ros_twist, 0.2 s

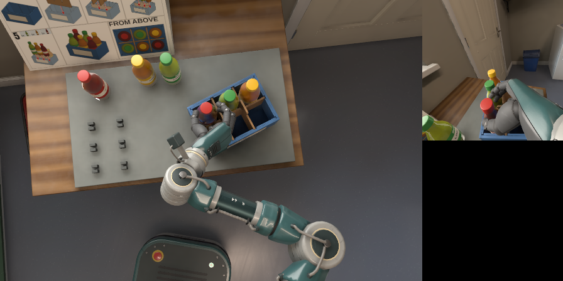R 624 -25 171, 69 31 -65, 40 -92 -1, 43, tips 15 17 125, 24 75 125, 6 76 125, -10 41 62, -22 39 58. Base. Camera 451 -65 1155, 10 2 -99, 16 -99 0

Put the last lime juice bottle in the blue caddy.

twist: {linear: {x: 0.000, y: 0.000, z: 0.000}, angular: {x: 0.00, y: 0.00, z: 0.00}}
gripper: {position: 0.043}
thumb: {thumb_x: 0.000, thumb_y: 0.000, thumb_z: 0.000}
index: {index_x: -0.005, index_y: 0.000, index_z: 0.000}
middle: {middle_x: 0.000, middle_y: 0.000, middle_z: 0.000}
ring: {ring_x: 0.000, ring_y: 0.000, ring_z: 0.008}
little: {little_x: 0.004, little_y: -0.001, little_z: 0.006}
cmd_vel: {linear: {x: 0.000, y: 0.000}, angular: {z: 0.00}}
